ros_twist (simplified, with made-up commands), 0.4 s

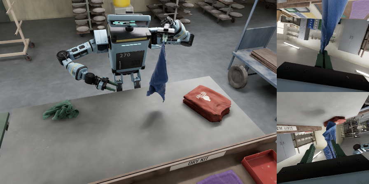R 455 -209 1048, 42 87 -27, -90 43 -1, 55. L 566 111 1453, 89 -41 -21, 42 91 0, 3. Base. Camera 1593 -355 2004, -72 21 -66, 26 96 3

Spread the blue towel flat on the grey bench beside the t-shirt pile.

right_twist: {linear: {x: 0.000, y: 0.000, z: 0.000}, angular: {x: 0.00, y: 0.00, z: 0.00}}
right_gripper: {position: 0.055}
left_twist: {linear: {x: 0.000, y: 0.000, z: 0.000}, angular: {x: 0.00, y: 0.00, z: 0.00}}
left_gripper: {position: 0.000}
cmd_vel: {linear: {x: 0.000, y: 0.000}, angular: {z: 0.000}}
